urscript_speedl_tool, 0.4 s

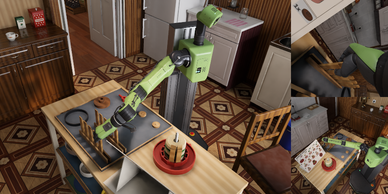R -197 965 934, -35 87 35, -75 -4 -66, 15, tips 15 26 124, 15 69 126, 7 44 74, -10 40 66. Base. Camera 1093, 2 59 80, 100 -3 0

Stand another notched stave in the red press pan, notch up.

speedl(in_tool([0.000, 0.000, 0.002, 0.00, 0.00, 0.00]), a=5)
rq_move(232)
set_thumb([0.000, 0.010, 0.000])
set_index([0.000, -0.013, 0.001])
set_middle([0.000, 0.000, 0.000])
set_ring([0.000, 0.000, 0.000])
set_base([0.000, 0.000, 0.000])
